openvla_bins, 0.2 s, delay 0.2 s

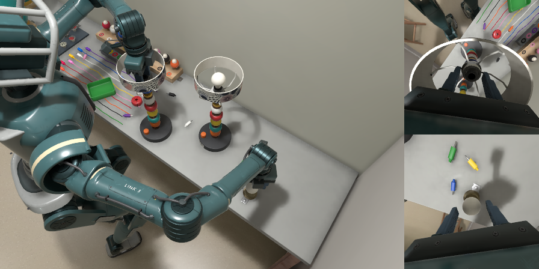R 170 170 1014, 1 53 85, 100 1 -1, 64. L -185 -179 967, 1 52 85, 18 -84 51, 50. Base. Camera 1026, -1 -53 -85

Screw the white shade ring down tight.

128 128 128 128 128 128 148 128 127 127 128 84 57 115 128 128 128
